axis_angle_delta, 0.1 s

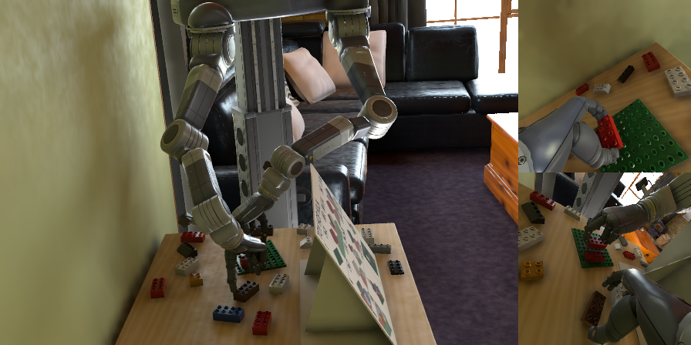R 465 -318 47, 0 0 -100, -56 83 0, 76, tips 15 1 124, 24 92 125, 7 92 126, -10 40 66, -22 39 60. L 306 -239 55, 0 0 -100, 17 99 0, 57, tips 15 -11 124, 24 -83 126, 6 -84 125, -10 -42 56, -22 -42 51. Base. Camera 1775 -781 777, -88 35 -32, 39 92 -8

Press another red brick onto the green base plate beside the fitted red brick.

right position: 0.0 0.0 0.0; rotation: -1.00 -0.05 0.04 0.1; gripper: 7.6; thumb: 0.1 0.0 0.0; index: 0.0 0.1 0.0; middle: 0.0 0.0 0.0; ring: 0.0 0.0 -0.1; little: 0.0 0.0 0.0
left position: 0.0 0.0 -0.6; rotation: -0.20 0.74 0.64 0.8; gripper: 4.3; thumb: 0.3 -3.5 -0.8; index: -0.2 1.9 -0.3; middle: 0.0 1.8 -0.4; ring: 0.0 0.1 0.1; little: 0.0 0.0 0.0
base: 0.0 0.0 0.0
